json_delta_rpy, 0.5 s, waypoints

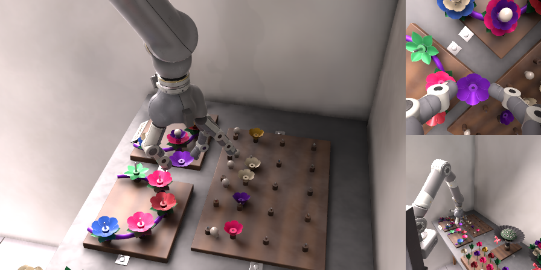R 516 -147 893, 5 0 -100, 99 -11 5, 43, tips 0 -35 176, 30 103 173, 0 32 178, -30 103 173. Base. Camera 125 -850 1565, 43 67 -61, 84 -54 0

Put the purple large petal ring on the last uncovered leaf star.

{"arm": {"position": {"x": -75.2, "y": 55.7, "z": 6.8}, "rotation": {"roll": 0.1, "pitch": 0.1, "yaw": -9.0}, "grip": 0.19, "thumb": {"thumb_x": 0.0, "thumb_y": 5.7, "thumb_z": -1.0}, "index": {"index_x": 0.0, "index_y": -3.0, "index_z": 1.5}, "middle": {"middle_x": 0.0, "middle_y": -8.9, "middle_z": -1.8}, "ring": {"ring_x": 0.0, "ring_y": -4.3, "ring_z": 1.9}}}
